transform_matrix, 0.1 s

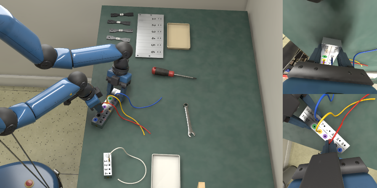R 446 262 52, 27 21 -94, 61 -79 0, 4. L 491 361 18, -10 -35 -93, 97 -26 0, 50. Camera 815 -863 1610, -11 62 -78, 98 19 2
right matrix: 0.740 0.615 0.273 0.446 0.578 -0.789 0.210 0.262 0.344 0.002 -0.939 0.052; gripper: 0.004
left matrix: 0.244 0.965 -0.096 0.491 0.899 -0.262 -0.350 0.361 -0.363 -0.001 -0.932 0.018; gripper: 0.050

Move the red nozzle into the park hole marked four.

right matrix: 0.740 0.617 0.270 0.447 0.580 -0.787 0.210 0.262 0.342 0.001 -0.940 0.056; gripper: 0.000
left matrix: 0.244 0.965 -0.096 0.490 0.900 -0.262 -0.349 0.360 -0.362 -0.001 -0.932 0.010; gripper: 0.040
